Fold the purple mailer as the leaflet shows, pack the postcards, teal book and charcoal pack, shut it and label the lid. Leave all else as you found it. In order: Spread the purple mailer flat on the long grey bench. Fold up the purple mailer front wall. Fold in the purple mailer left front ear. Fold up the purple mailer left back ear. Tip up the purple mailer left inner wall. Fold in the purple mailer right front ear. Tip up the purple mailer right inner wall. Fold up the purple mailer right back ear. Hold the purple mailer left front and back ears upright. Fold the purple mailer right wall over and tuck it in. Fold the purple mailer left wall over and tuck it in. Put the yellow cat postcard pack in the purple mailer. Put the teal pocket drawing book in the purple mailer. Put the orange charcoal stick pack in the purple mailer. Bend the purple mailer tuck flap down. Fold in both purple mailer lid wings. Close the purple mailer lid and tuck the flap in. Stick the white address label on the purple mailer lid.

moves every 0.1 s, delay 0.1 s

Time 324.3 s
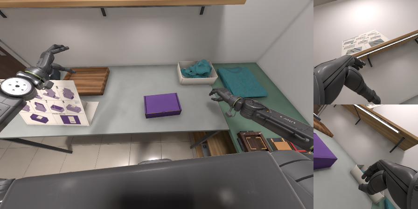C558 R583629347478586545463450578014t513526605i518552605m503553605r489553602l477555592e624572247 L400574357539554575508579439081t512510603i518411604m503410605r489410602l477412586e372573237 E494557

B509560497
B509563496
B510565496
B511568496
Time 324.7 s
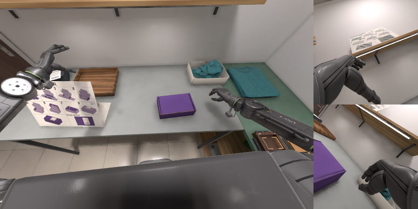C558 R583629347478586545463450578014t513526605i518552605m503553605r489553602l477555592e625572247 L401574357539554575508579439081t512510603i518411604m503410605r489410602l477412586e372573237 E494557

B511570496
B512571496
B512572496
B511573496
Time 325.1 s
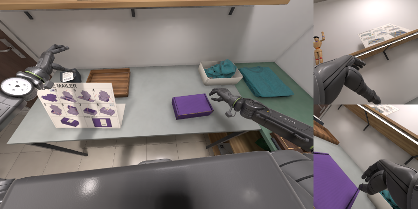C558 R583629348478586545463450578014t513526605i518552605m503553605r489553602l477555592e625572247 L401574357539554575508579439081t512510603i518411604m503410605r489410602l477412586e373573237 E494557

B511573496
B511572496
B511571496
B511570496
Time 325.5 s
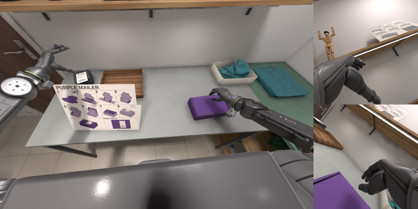C558 R583629347478586545463450578014t513526605i518552605m503553605r489553602l477555592e625572247 L401574357539554575508579439081t512510603i518411604m503410605r489410602l477412586e373573237 E494557

B511568496
B511566496
B510563496
B509559497
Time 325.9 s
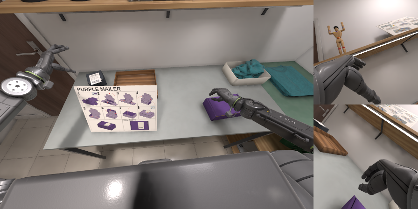C558 R583629347478587545463450578014t513526605i518552605m503553605r489553602l477555592e625572247 L401574357539554575508579439081t512510603i518411604m503410605r489410602l477412586e373573237 E494557

B509556497
B508552497
B507547497
B507542498
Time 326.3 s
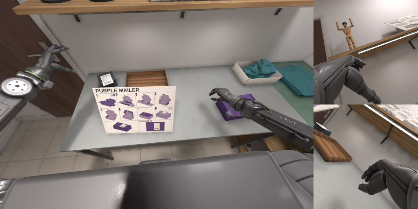C558 R583629347478587545463450578014t513526605i518552605m503553605r489553602l477555592e625572247 L401574357539554575508579439081t512510603i518411604m503410605r489410602l477412586e373573237 E494557

B506538498
B505533498
B504527498
B504521499
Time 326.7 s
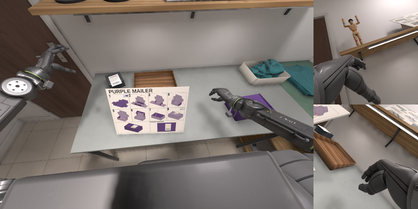C558 R583629347478587545463450578014t513526605i518552605m503553605r489553602l477555592e626572246 L401574357539554575508579439081t512510603i518411604m503410605r489410602l477412586e373573237 E494557

B502516499
B501510499
hold
hold
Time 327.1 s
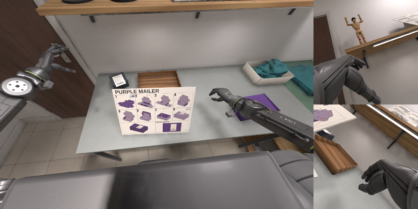C558 R583629347478587545463450578014t513526605i518552605m503553605r489553602l477555592e626572246 L401574357539554575508579439081t512510603i518411604m503410605r489410602l477412586e373573237 E494557

hold
hold
hold
hold
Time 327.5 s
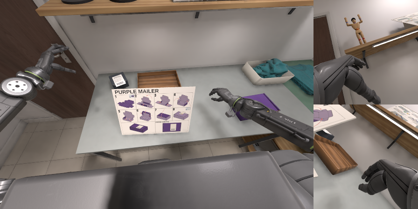C558 R583629347478586545463450578014t513526605i518552605m503553605r489553602l477555592e625572247 L401574357539554575508579439081t512510603i518411604m503410605r489410602l477412586e372573237 E494557

hold
hold
hold
hold
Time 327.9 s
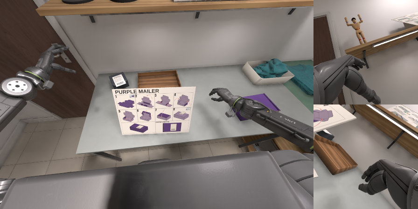C558 R583629347478586545463450578014t513526605i518552605m503553605r489553602l477555592e625572247 L401574357539554575508579439081t512510603i518411604m503410605r489410602l477412586e373573237 E494557

Li501500500r500506501l500501501
Lm501500500r500530497l501517506
Li502500500m502500500r501553476l504543499
Lr502547456l506553476
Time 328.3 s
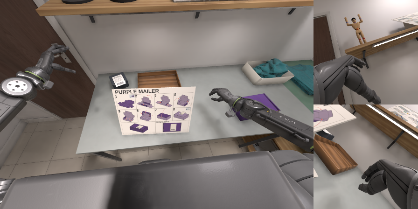C558 R583629347478586545463450578014t513526605i518552605m503553605r489553602l477555592e625572247 L401574357539554575508579439081t512510603i519411604m504410605r490430602l477422590e373573237 E494557

Lr501525460l504536460
Lr500504477
Lr500500495l500500486
Lr501500498
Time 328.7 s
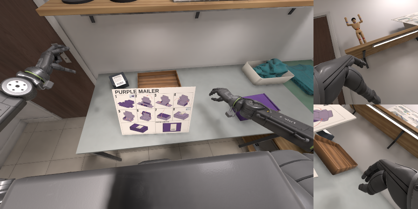C558 R583629347478586545463450578014t513526605i518552605m503553605r489553602l477555592e625572247 L401574357539554575508579439081t512510603i520413605m505410605r491466559l482468553e373573237 E494557

L501510504499498500500t500495501i500505500m500505500r501500497l501499497
L504528513498495499500t500490501i500511500m500511500
L507545522497492499500t500489501i500510500m500511500
L508556527496490498500t500488500i500507499m500511500
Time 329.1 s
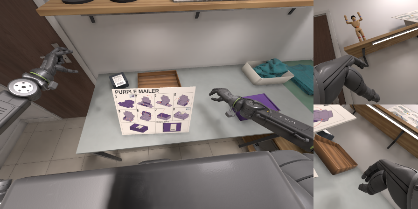C558 R583629348478586545463450578014t513526605i518552605m503553605r489553602l477555592e625572247 L401579359537555575510578438071t513503605i519421607m505418605r492466556l482467550e373573239 E494557

L509560529495489499500t500489500i500507499m500512500
L509562529494488499500t500488500i500511500m500512500
L514562528494488499500t500487500i500511500m500512500
L520562525494488499500t500489500i500512500m500511500e524533533
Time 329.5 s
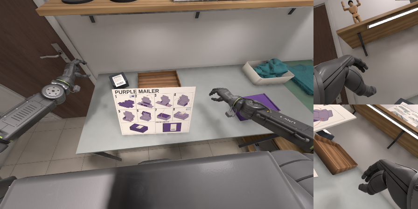C558 R583629347478587545463450578014t513526605i518552605m503553605r489553602l477555592e625572247 L404597369530558576519574436045t513490605i519432605m505432606r492466556l483467550e375577248 E494557

L526561523495488499500t500497499i500502499m500502499e528536531
L530560521495489499500t501487497i500507499m500507498r500500498l500500498e533538531
L532560520495489499500t500498500i500502500m500502500r499500500l500501500
L532560520495489499500t500494499i500504499m500504499r500500499
